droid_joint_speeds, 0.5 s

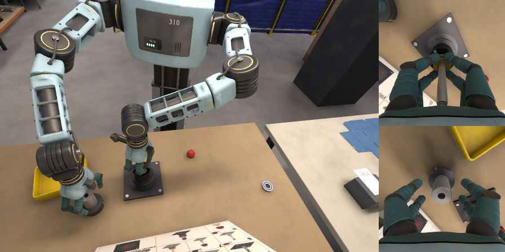R joints 86 10 -117 43 -72 68 36, 604 -135 928, 0 1 -100, -100 8 0, 70, tips 19 -44 131, 19 43 131, -19 43 131, -19 -43 131. L joints 89 10 -109 78 -87 71 -125, 483 1 958, 0 0 -100, -98 21 0, 6, tips 19 11 129, 19 -11 129, -19 -12 130, -19 12 130. Torso joints 802. Base. Camera 814 144 1544, -69 0 -73, -12 99 11

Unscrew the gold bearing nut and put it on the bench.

[0.33, 0.59, 0.06, 0.92, 0.02, -0.13, 0.31, 0.37, 0.000, 0.000, 0.000, 0.000, 0.000, 0.000, 0.000, 0.000, 0.000, 0.000, 0.000, 0.000, 0.04, -0.01, -0.05, 0.01, 0.05, -0.04, 2.09, 1.00, 0.000, 0.000, 0.000, 0.000, 0.000, 0.000, 0.000, 0.000, 0.000, 0.000, 0.000, 0.000, -0.001, 0.000, 0.000, 0.000]
